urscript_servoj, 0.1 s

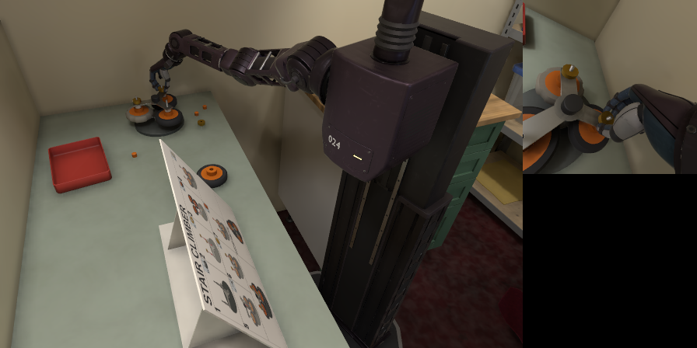R joints -20 61 67 44 46 -61 -11, 165 -778 104, 0 1 -100, 49 -87 -1, 18, tips 16 25 104, 20 56 105, 4 55 104, -8 34 50, -18 34 45. Torso joints 707. Base. Camera 629 371 746, -47 -60 -65, -80 61 2
servoj([-0.3454, 1.0733, 1.1684, 0.7675, 0.8112, -1.0585, -0.1963])
rq_move(197)
set_thumb([0.016, 0.025, 0.104])
set_index([0.020, 0.056, 0.105])
set_middle([0.004, 0.055, 0.104])
set_ring([-0.008, 0.034, 0.050])
set_little([-0.018, 0.034, 0.045])
set_torso([0.707])
set_base([0.000, 0.000, 0.0000])

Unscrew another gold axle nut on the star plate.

servoj([-0.3089, 1.1363, 1.1919, 0.5935, 0.9711, -1.0579, -0.5510])
rq_move(240)
set_thumb([0.015, 0.027, 0.103])
set_index([0.020, 0.055, 0.104])
set_ring([-0.009, 0.034, 0.049])
